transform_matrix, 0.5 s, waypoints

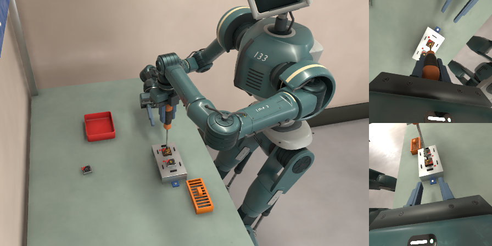R 395 -132 84, 6 86 -51, 100 -8 -1, 40. L 404 -4 208, -1 -1 -100, -97 -25 1, 29. Base. Camera 726 953 1000, -29 -72 -63, -94 34 4
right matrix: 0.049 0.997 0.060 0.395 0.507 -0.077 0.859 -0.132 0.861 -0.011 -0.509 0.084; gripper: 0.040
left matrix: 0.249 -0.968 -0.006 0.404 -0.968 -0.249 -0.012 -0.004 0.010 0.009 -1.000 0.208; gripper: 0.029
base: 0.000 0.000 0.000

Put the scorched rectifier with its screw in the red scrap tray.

right matrix: 0.050 0.997 0.061 0.395 0.500 -0.078 0.862 -0.131 0.864 -0.012 -0.503 0.085
left matrix: -0.755 -0.655 -0.005 0.404 -0.655 0.755 -0.011 -0.004 0.011 -0.005 -1.000 0.207; gripper: 0.000
base: 0.000 0.001 0.000
